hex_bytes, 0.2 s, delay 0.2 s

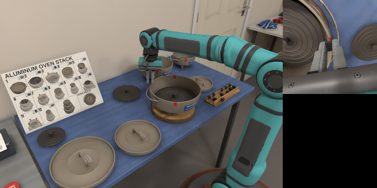R 40 587 973, 0 100 0, -99 0 11, 12. Camera 762, -1 57 82, 100 1 0

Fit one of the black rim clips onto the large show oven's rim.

8037FC846800800800FF9
